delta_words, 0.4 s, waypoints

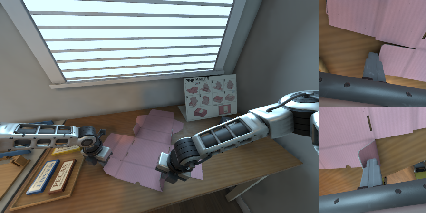R 22 483 181, -26 96 6, 94 27 -23, 0. L -270 531 251, 0 100 0, 97 0 -24, 0. Base. Camera 544, 0 59 80, 100 0 0

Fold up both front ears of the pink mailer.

R left 28 down 29 away 7 tipaway 1 tipleft 4 L right 8 up 20 near 2 tipright 2 B500500500
